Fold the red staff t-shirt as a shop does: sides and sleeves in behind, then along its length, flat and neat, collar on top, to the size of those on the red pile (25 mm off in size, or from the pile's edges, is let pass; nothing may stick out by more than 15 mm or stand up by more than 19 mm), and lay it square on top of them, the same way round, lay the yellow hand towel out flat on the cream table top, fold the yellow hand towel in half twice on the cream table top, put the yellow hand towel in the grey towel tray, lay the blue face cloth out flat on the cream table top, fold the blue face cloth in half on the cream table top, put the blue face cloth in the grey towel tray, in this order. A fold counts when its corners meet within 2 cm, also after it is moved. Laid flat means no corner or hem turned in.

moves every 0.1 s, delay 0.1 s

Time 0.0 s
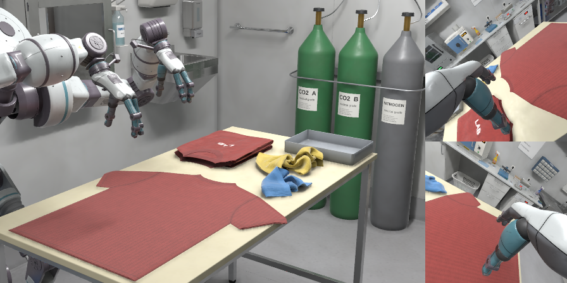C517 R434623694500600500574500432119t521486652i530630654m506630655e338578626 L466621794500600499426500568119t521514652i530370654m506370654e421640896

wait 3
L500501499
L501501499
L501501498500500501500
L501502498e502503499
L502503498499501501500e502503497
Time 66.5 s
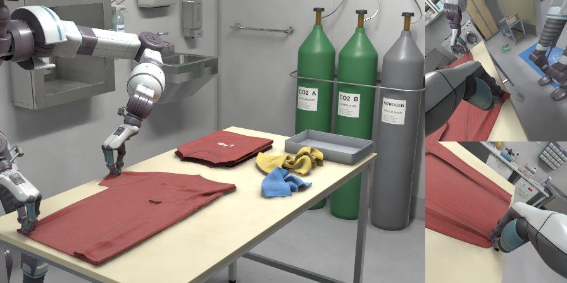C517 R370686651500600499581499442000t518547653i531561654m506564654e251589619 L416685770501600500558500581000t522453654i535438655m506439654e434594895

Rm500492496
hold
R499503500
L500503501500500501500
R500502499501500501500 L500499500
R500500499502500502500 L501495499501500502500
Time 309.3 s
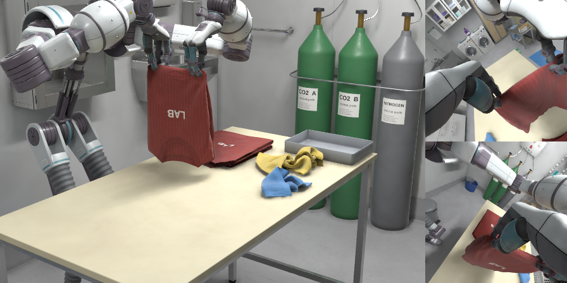C517 R453592790500600500558500581001t521545653i531566654m506569654e366579691 L490592763500600500559501581001t523458654i529435654m506437655e528588879

B497520500
B498517500
B498514500
B498512500
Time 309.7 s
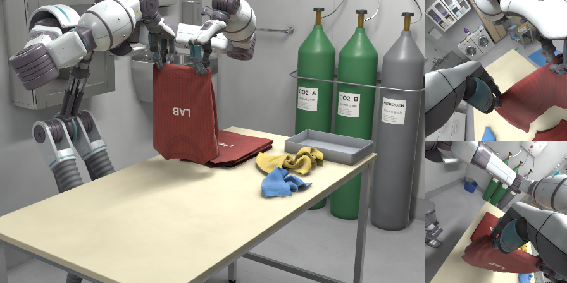C517 R457592798500600500558500581001t521545653i531566654m506569654e370579698 L494592771500600499559501581001t523458654i529435654m506437655e532588887

R499500499 B499510500
B499507500
B499505500
hold
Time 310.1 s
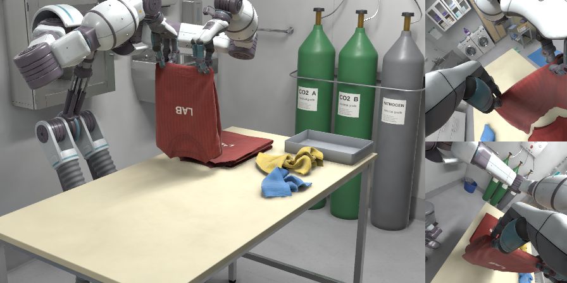C517 R458592801500600500558500581001t521545653i531566654m506569654e372579702 L496592774500600499559501581001t523458654i529435654m506437655e534588891

hold
hold
hold
hold
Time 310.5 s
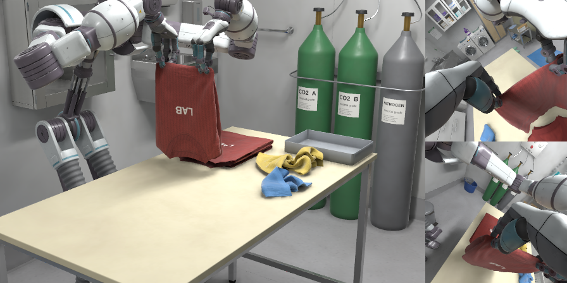C517 R458592801500600501558500581001t521545653i531566654m506569654e372579703 L496592774500600500559500581001t523458654i529435654m506437655e535588892

hold
hold
hold
hold
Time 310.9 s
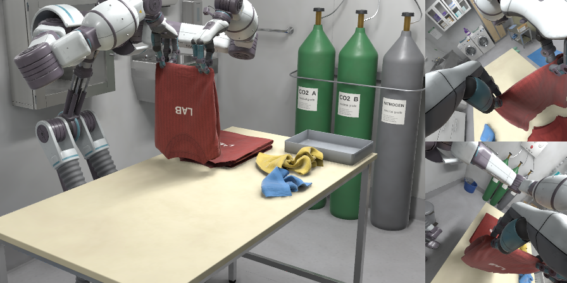C517 R458592801500600501558500581001t521545653i531566654m506569654e372579703 L496592774500600500559500581001t523458654i529435654m506437655e535588892

hold
hold
hold
hold
hold
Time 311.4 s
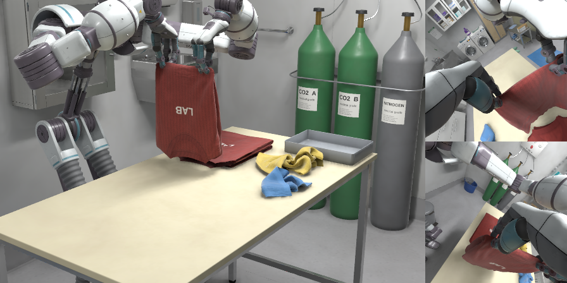C517 R458592801500600501558500581001t521545653i531566654m506569654e372579703 L496592774500600500559500581001t523458654i529435654m506437655e535588892

hold
hold
hold
hold
R500502500 L500502500
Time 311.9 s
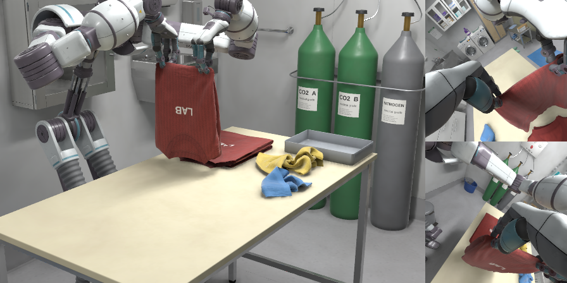C517 R458592801500600501558500581001t521545653i531566654m506569654e372579703 L496592774500600500559500581001t523458654i529435654m506437655e535588892

R501504500 L501504500
R502507501 L502507501
R502509501 L502510501
R502512501 L503512501
